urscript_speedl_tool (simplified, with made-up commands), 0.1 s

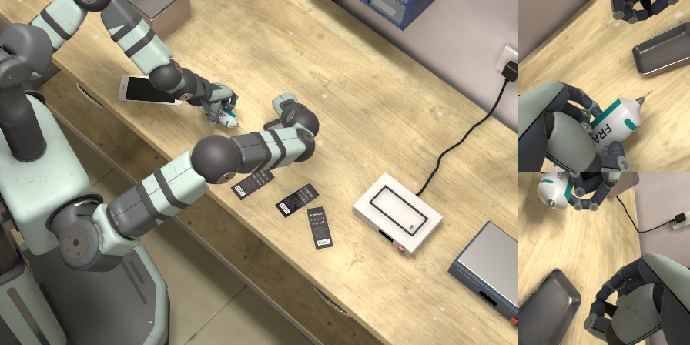R 118 1721 1031, 15 98 16, -40 -9 91, 0, tips 15 30 90, 16 45 92, 5 38 52, -8 36 47. L -25 1742 1048, 11 97 -23, -64 -11 -76, 19, tips 14 -17 92, 14 -58 91, 5 -38 53, -8 -36 46. Camera 1794, 3 89 46, 100 -3 0

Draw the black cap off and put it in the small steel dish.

right: speedl(in_tool([0.026, -0.004, 0.067, -0.01, 0.26, 0.03]), a=5)
right: rq_move(255)
right: set_thumb([0.000, -0.010, 0.000])
right: set_index([0.000, 0.010, 0.000])
right: set_middle([0.000, 0.000, 0.000])
right: set_ring([0.000, 0.000, 0.000])
left: speedl(in_tool([0.000, 0.000, 0.000, 0.00, 0.00, 0.00]), a=5)
left: rq_move(244)
left: set_thumb([0.000, 0.000, 0.000])
left: set_index([0.000, 0.000, 0.000])
left: set_middle([0.000, 0.000, 0.000])
left: set_ring([0.000, 0.000, 0.000])
